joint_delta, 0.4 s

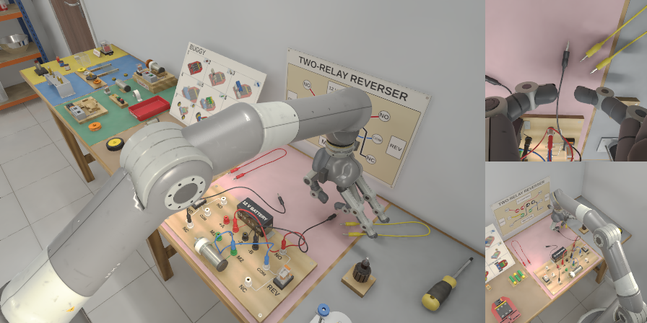R joints 18 47 12 59 -39 89 57, 741 -164 928, -1 -6 -100, 0 -100 6, 20, tips 0 -23 158, 30 125 157, 0 20 160, -30 125 157. Torso joints 650. Base. Camera 212 -388 1553, 52 54 -66, 70 -72 -3

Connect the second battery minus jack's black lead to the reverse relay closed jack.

R490529484472507496562499t500501500i500500500m500500500r500500501 B500500500
